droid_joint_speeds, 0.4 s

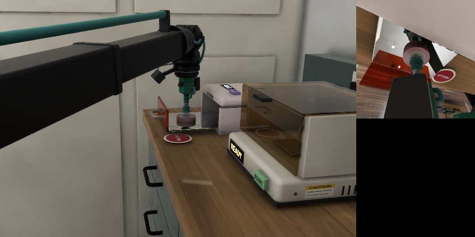R joints 79 94 279 260 -1 -93 16, 244 -1000 39, -1 -1 -100, -100 9 1, 40. Torso joints 530. Camera -254 -213 296, 53 -80 -28, -83 -56 1

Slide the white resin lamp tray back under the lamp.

[-0.16, 0.10, -0.045, -0.044, -0.52, 0.19, 0.14, 0.00, 0.000]
